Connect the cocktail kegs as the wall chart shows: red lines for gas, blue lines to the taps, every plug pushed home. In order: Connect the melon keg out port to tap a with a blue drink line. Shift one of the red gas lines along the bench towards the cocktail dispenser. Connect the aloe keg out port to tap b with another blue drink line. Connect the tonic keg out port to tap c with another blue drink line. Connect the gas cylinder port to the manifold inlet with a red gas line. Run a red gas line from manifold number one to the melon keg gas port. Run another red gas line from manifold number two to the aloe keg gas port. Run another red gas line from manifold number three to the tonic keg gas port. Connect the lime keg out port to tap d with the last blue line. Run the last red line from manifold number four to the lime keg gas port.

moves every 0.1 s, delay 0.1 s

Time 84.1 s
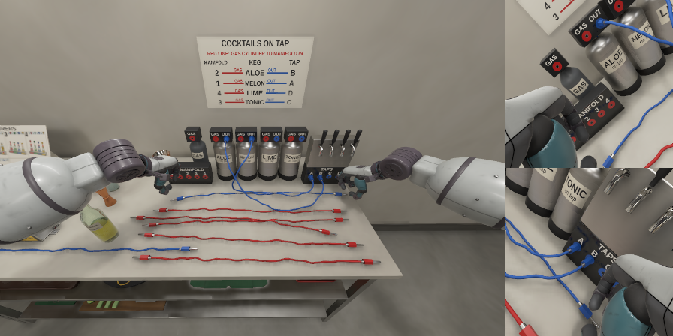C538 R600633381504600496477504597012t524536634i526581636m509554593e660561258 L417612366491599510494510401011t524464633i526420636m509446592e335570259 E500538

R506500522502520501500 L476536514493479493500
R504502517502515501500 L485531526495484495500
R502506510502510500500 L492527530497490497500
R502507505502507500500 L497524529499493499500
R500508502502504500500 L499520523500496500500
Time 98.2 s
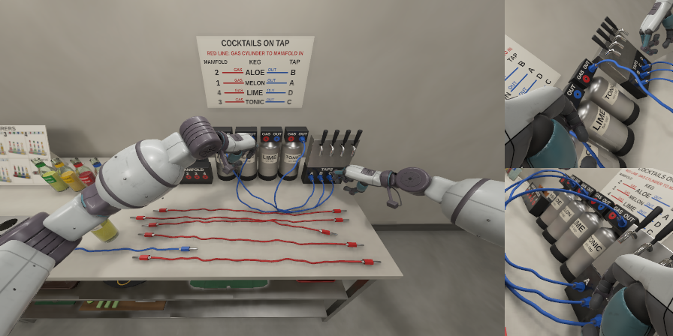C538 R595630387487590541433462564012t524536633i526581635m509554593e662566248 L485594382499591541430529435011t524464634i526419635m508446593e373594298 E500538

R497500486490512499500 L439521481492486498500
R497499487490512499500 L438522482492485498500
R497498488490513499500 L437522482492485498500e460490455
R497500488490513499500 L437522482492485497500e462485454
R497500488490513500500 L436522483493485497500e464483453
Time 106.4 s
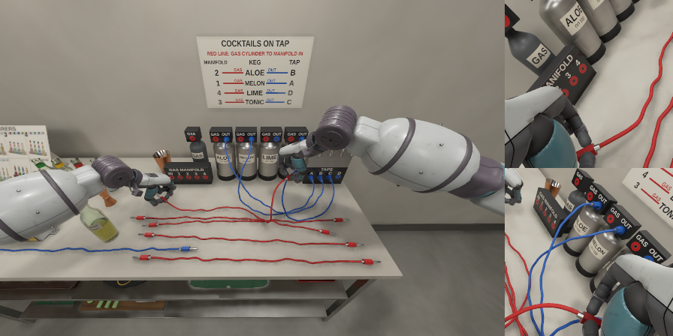C538 R526599367505600497445505583001t524541634i527570636m509556579e638564293 L400638374488599500450494414001t524459634i527430636m509444580e334572256 E500538

R435485514503484501500 L498498508499516503500
R435486515502485501500e453497539 L498498508499516503500
R436487516502485501500e451495536 L498499508499516502500
R436489517503485501500e449495533 L498498508499516502500
R436491518503485501500 L498498508499517503500
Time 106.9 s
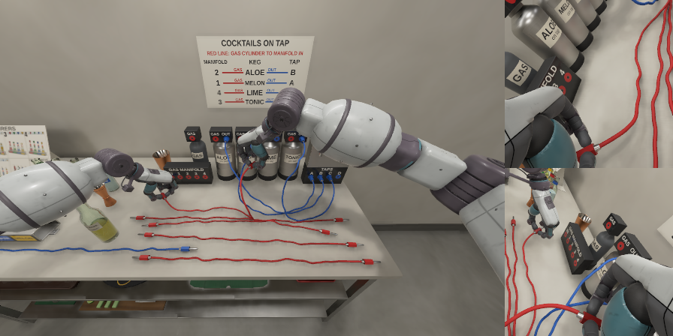C538 R492591374506600502424503565001t524541634i527570636m509556579e613563315 L399637378483599502428489432001t524459634i527430636m509444580e337573261 E500538

R437493519503484501500 L498499508498517503500
R437494521503484501500 L498499509498517503500
R439497524503484501500e442496521 L497500508499517504500
R442500526503484500500e442495518 L498501508499517504500
R447502526503484500500e444498513 L497500508499517503500
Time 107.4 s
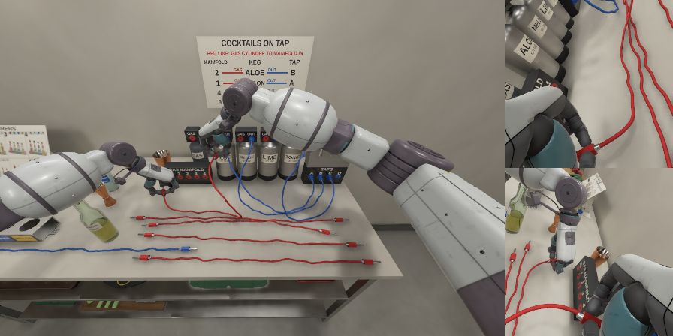C538 R459588385504600507408501540001t524541634i527570636m509556579e583561329 L398637383479597506411483457001t524459634i527430636m509444580e341575269 E500538

R452504526503485501500e446499510 L498501508498516503500
R459504526503486501500 L498501508499515503500
R464506525503487501500 L499503508499514503500
R470507524503488501500 L498502510499513503500
R476508524503490501500 L499504512499511503500
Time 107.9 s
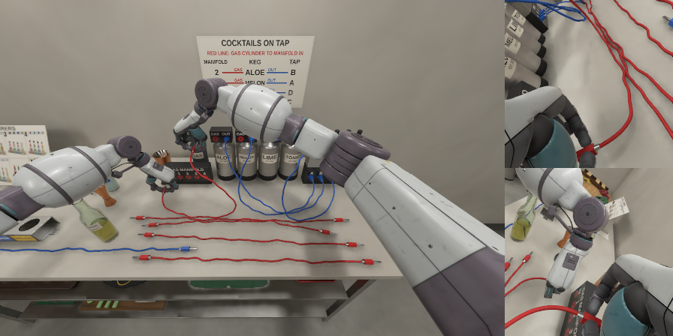C538 R434589398502599512401500514001t524541634i527570636m509556579e554559334 L396637387476596511404478485001t524459634i527430636m509444580e346577276 E500538

R485509523502492500500 L499506514499509502500
R492508522502494500500 L500506516499507501500
R498507518e485494499 L500505516e511499515
R500506514501499501500e492493500 L501505513500501501500
R502503508 L500502507
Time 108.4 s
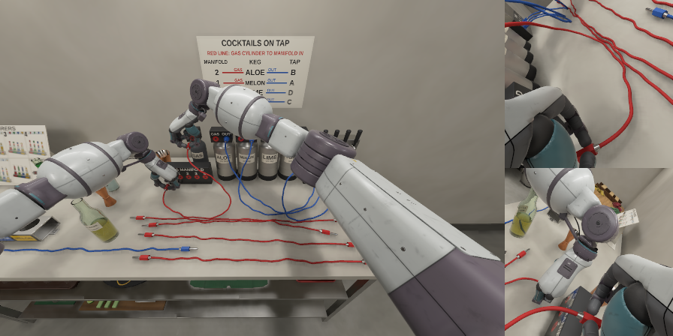C538 R426593409500599514400499500001t524541634i527570636m509556579e537558333 L396640394476596514403476499001t524459634i527430636m509444580e353578285 E500538

hold
hold
hold
L500501500
Le499496501
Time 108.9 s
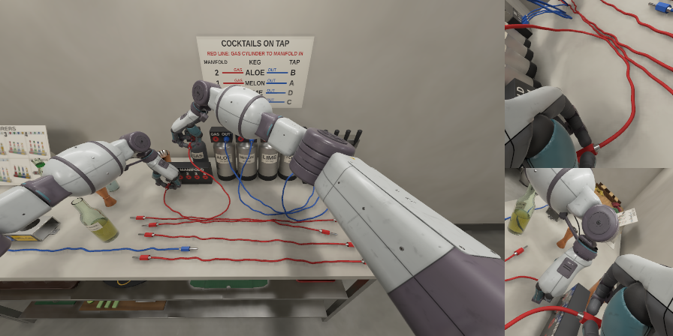C538 R427594411499599515400499500001t524541634i527570636m509556579e536557334 L396641397475596514403475499001t524459634i527430636m509444580e354578287 E500538

Le497488502
Le495481502
L500499500e495479503
L499499500e496479503
Le497480503
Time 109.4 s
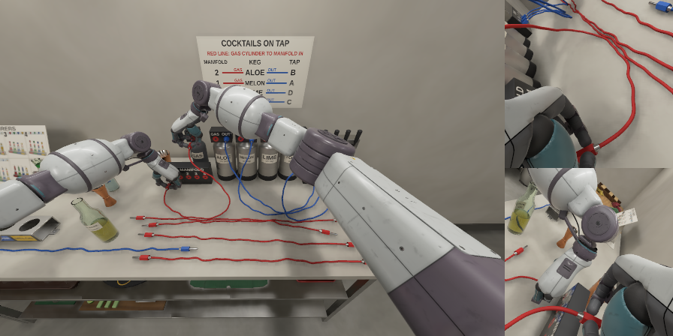C538 R427594411499599515400499500001t524541634i527570636m509556579e536557334 L396641397475596514403474499001t524459634i527430636m509444580e352571288 E500538

Le497479503
Le498480503
Le499481503
hold
hold
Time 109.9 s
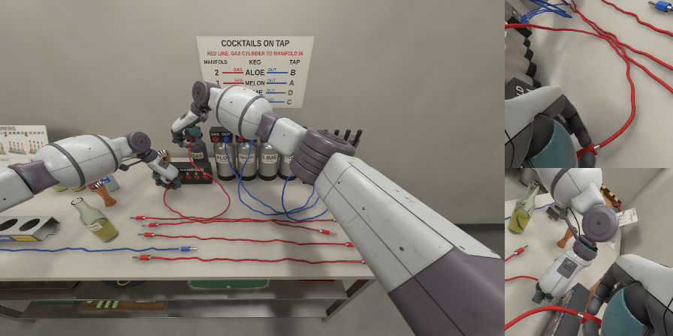C538 R427594411499599515400499500001t524541634i527570636m509556579e536557334 L396641397475596514403475499001t524459634i527430636m509444580e351561289 E500538

L500501499500501500500
hold
hold
R498499503500502499500 L499500505501498500500
R497498506500504499500e496490501 L499500510501496499500
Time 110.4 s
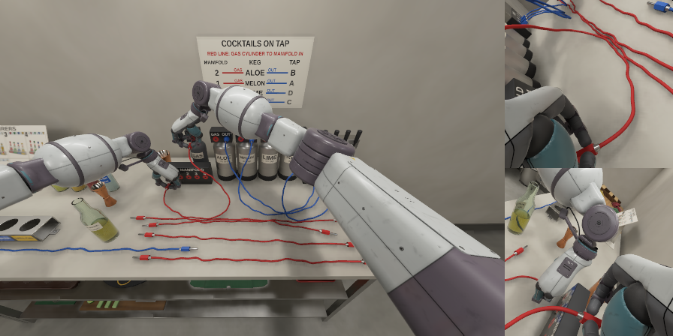C538 R427594412499599515400499500001t524541634i527570636m509556579e536557334 L396642397475596514403475500001t524459634i527430636m509444580e351561290 E500538

R497498507500503500500e497488501 L499500511501497499500
R500499508e498490501 L500501508
R500499506e496492500 L500499507
R501499505e497492500 L500498505
R500496503e498491500 L501495503
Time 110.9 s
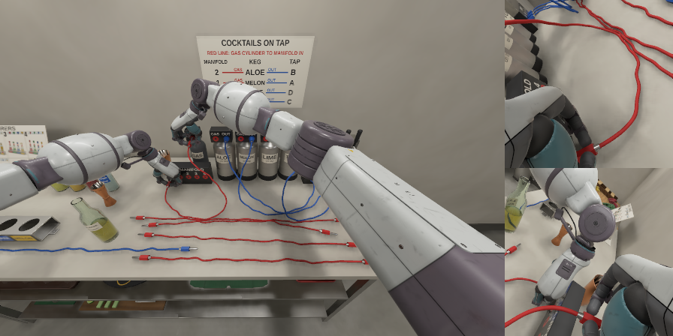C538 R426594414500599515400499504001t524541634i527570636m509556579e534552334 L395641401475596514403476496001t525459634i527430636m509444580e353561292 E500538

R500495503e499491500 L501495502
R500492502e499489501 L502493503
R500493503e498490500 L502493503
R500494504e496491500 L502494504
R501496505e495492500 L501496506
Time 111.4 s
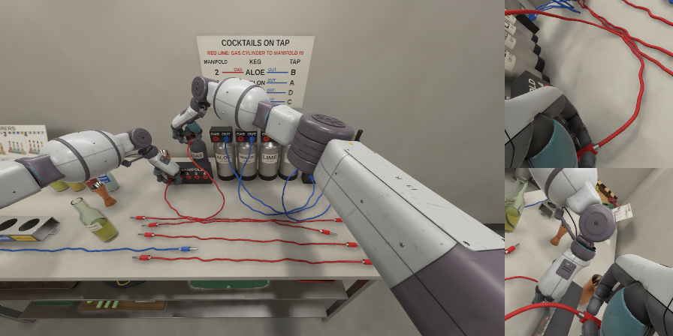C538 R426592416500599514400499504002t524541634i527570636m509556579e533547334 L396639402475596514403475496001t525459634i528430636m509444580e354560293 E500538

hold
R501498503
R501498503501501500500
hold
hold
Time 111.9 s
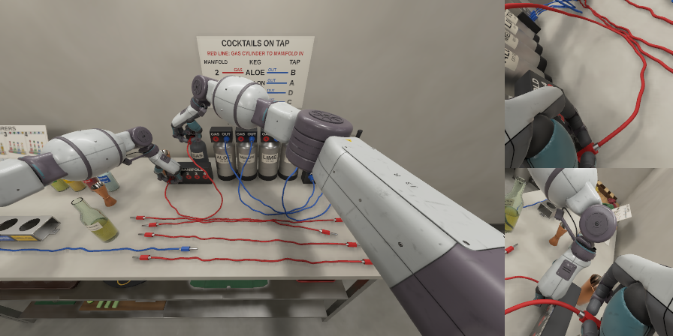C538 R426591417500599514400499504002t525541634i527570636m509556579e532546334 L396639404475596514403475496001t525459634i528430636m509444580e355560294 E500538

R502498503509500500500 L501499502508502500500
R502499504517499500500t501520489i504481487 L501499503516504501500e483498481
R502498503520499500500 L500498502520506501500
R501497503521499500500 L500498504521507500500
R501499505521499500500 L500498505520507500500
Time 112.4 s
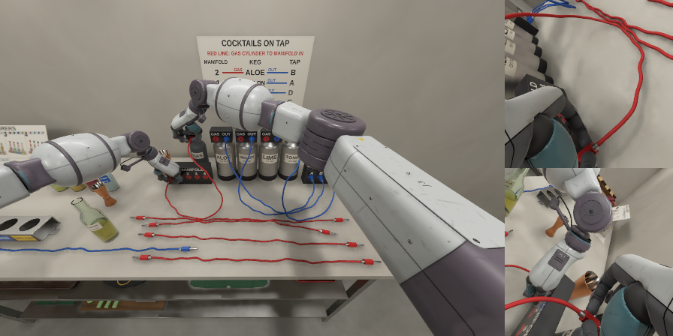C538 R426591419500595532400499503002t525541634i528570636m509556579e540545335 L396639405475592531403475496002t526459634i528430636m509444580e349560288 E500538

R501499506520499500500e522492501 L500498507520506500500
R501498508518499500500e517492500 L500499508520505500500
R502499510515499500500e511495500 L499499509518505500500
R502499512509499501500e505499500 L499499512512503500500
R502499514 L499499514
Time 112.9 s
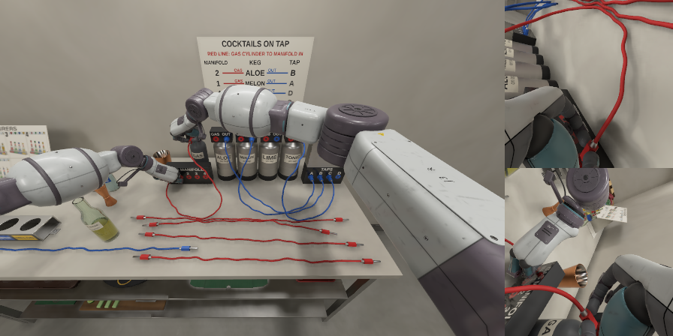C537 R425591422500579561400499501003t528540635i528570636m509556579e550543336 L396638408479575563403475498002t529460634i528429636m509444580e342563277 E500538

R502499514 L500499513
R502499512t499522488i503482488 L500499511
R502499511
R502499511501501500500
hold
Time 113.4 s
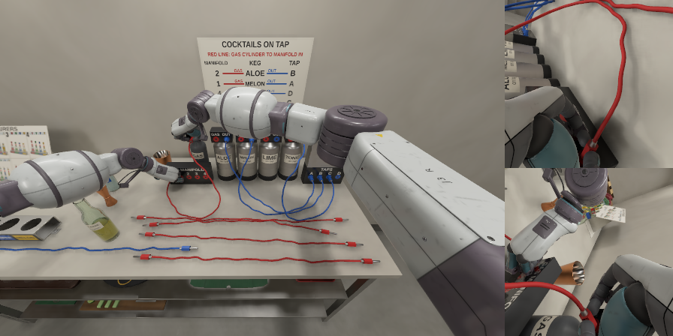C537 R425591424499579562400498500003t529539635i527570636m509556579e549544336 L396638410480574564403475498003t529460634i528429635m509444580e343564278 E500538

hold
R502499506 L499499506
R502499502 L500499502
R502499499 L500499500
R503499498 L500499498
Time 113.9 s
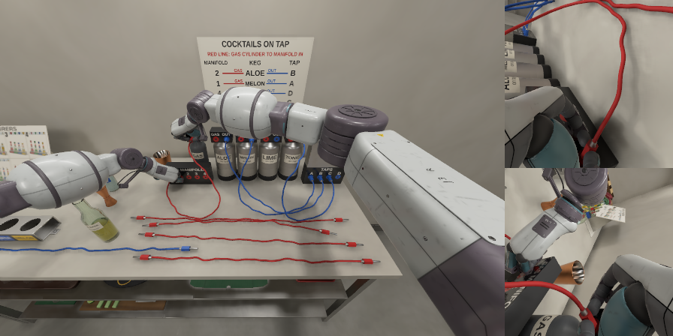C538 R425591423499578562400498501003t529540634i527571636m509556579e550543335 L396638409480574564403475498003t529460634i528429635m509444580e342564276 E500538

R503499498 L500499498
Lt498479489m500500499
hold
hold
R501495496t499511495i502490495 L502492493t499489495i502510495
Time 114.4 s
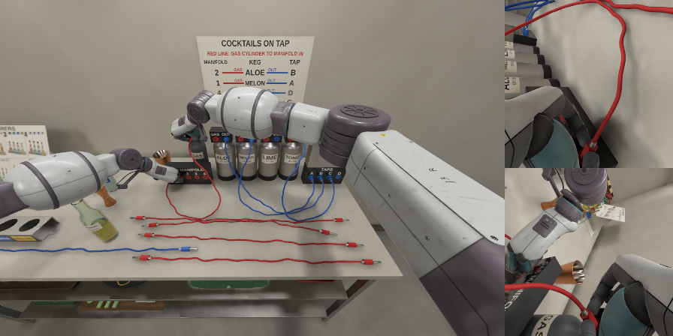C538 R426591422499579562400498501003t528540634i527571636m509556579e551543335 L396638408480574564403476498003t528460634i527429636m509444579e342564275 E500538

R501491493t501500500i500499500 L503485487t501500500i500501500m500500501
R502487489500501500500t500499500i500501500 L505475478500500499500t501501500i500500499
R502484486500502500500 L504469472500499499500i500498499e486483479
R504487486500503501500t500498500i500502500 L502464467500497499500t498504500i499494500m500501505
R507489487499505502500t499497499i500505499m500499506 L500462464500495498500t497506499i498491500m500500507
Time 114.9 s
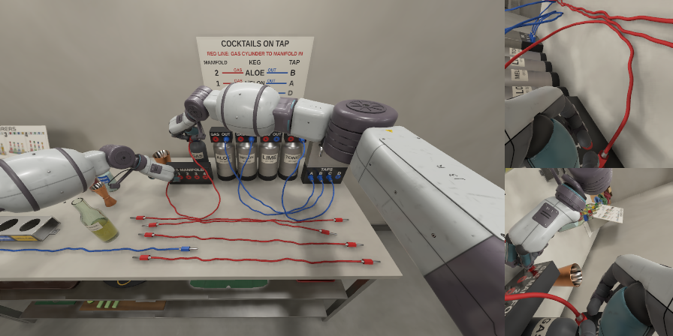C538 R426586418500579562400498503004t528540634i527572636m509556579e552541336 L397628400479574564403476496003t528460635i527428635m509444580e337559269 E500538

R517493483497509503500t498494499i499508499m500498509e523490499 L496460459499492497500m500500507
R526493476496513504500t497496499m500498509 L492460457498489496500t498502499m500500507
R539496469495516505500t498499500m500500507 L488466459498486495500m500501506
R547498465495518506500m500501505 L485475465498484494500t499499500i500499500
R554504465494519506500 L484487473497483494500m500500502
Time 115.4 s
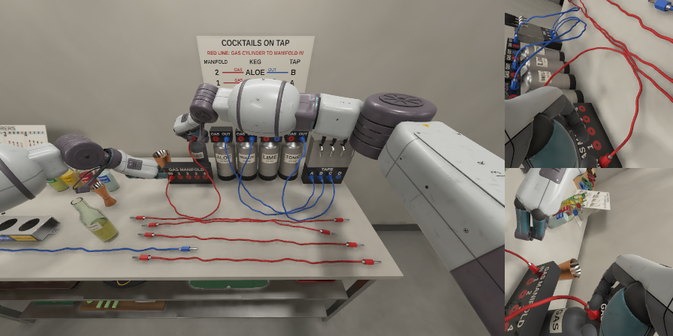C538 R440583406506582556403491524012t525535634i526580635m509554590e567537334 L393609378473576559404482478011t525465633i526420635m509446591e328550249 E500538

R556509466494519506500e552509487 L484494480497482494500
R557513468494519506500e551510484 L485498484498483494500
R557514468494519505500m500500501e549512482 L487500486498483494500
R557514468494518505500e545513481 L490502486498484494500
R558517469494518505500e546514478 L491504487498484495500
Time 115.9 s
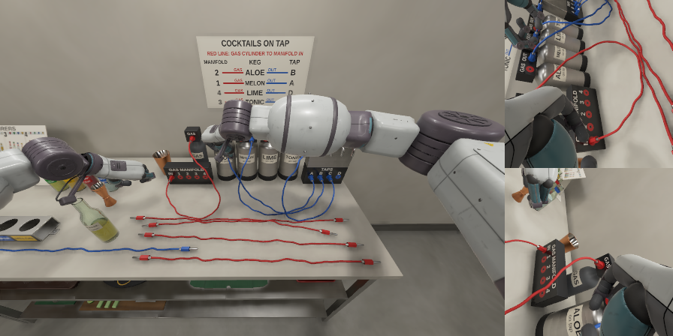C538 R469589388513588545418484555012t525536634i526581635m509554593e594544326 L386608368466582545414491450011t525464633i526419635m509446592e325547236 E500538

R559519472494518505500e545515476 L492505489499485495500
R559520473494517504500e544514473 L493505491499485495500
R559523473494517504500e543515471 L494507490498484495500
R559522474495518504500e542513468 L494506491498484495500
R559525473494518505500e542514465 L494508490498485495500
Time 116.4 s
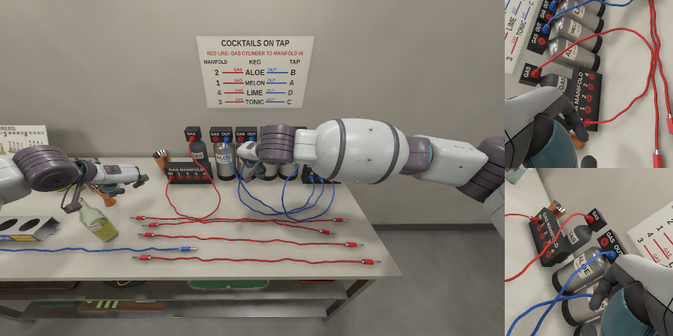C538 R500598372515593532441482579012t525536634i526581635m509554593e619551312 L382610361463587533431497428011t525464633i526419635m509446592e324546230 E500538

R559524474494517505500e541513461 L495507491499485495500
R559526474494517505500e539511459 L495508490498484495500
R559525476494518505500e537508457 L495508491498484495500
R558527476494518505500e535507455 L495509492498484495500
R557526476494518505500e532505454 L495509493498484495500
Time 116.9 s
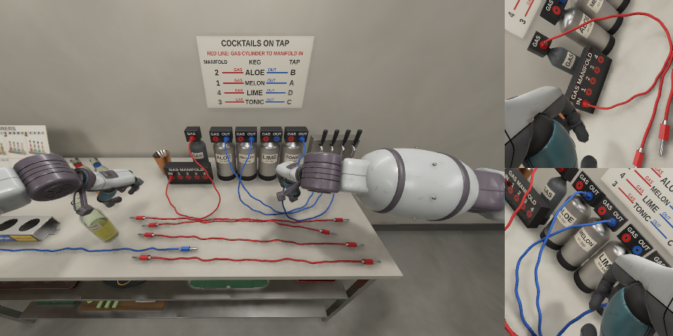C538 R530612359513597519471486595012t525536634i526581635m509554593e640558291 L379615356465592519453500412011t525464633i526419635m509446592e324546228 E500538

R554525477494518505500e529503455 L494510493498484495500
R550523479495517505500e525501457 L495510494498485495500
R545521481495516504500e521499462 L495509496499486496500
R541521482495514504500e518498464 L496511499499487496500
R536519485496513504500e514497469 L496513502499488496500
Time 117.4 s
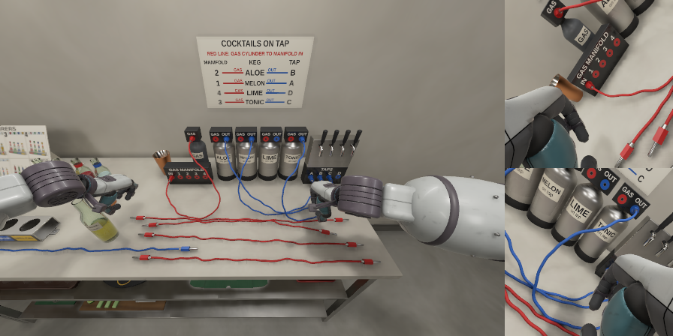C538 R556624347507600507502493600012t525536634i526581635m509554593e655559268 L376620353470595507479501402011t525464633i526419635m509446592e324547229 E500538

R531518488496513504500 L497515505499489496500
R524518491496512503500 L497521508498490497500
R518518493497510502500 L498525511498491498500
R511516496498507502500 L499525511499494498500
R505513498 L499522508500496499500
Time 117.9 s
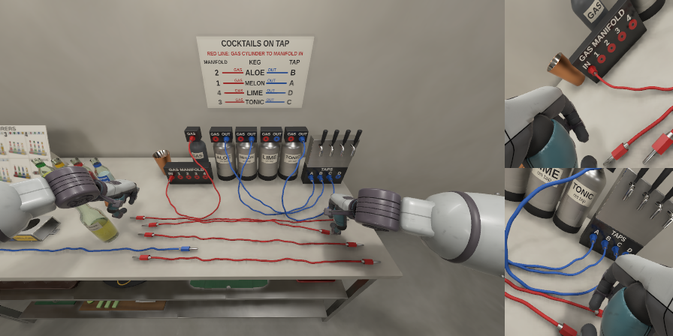C538 R569633342501600500522500597012t525536634i526581635m509554593e661558256 L375631356475597499497499400011t525464633i526419635m509446592e325550235 E500538

R501510499 L499518504
R500507499500501500500 L500513502
R500504500 L500508500
hold
hold
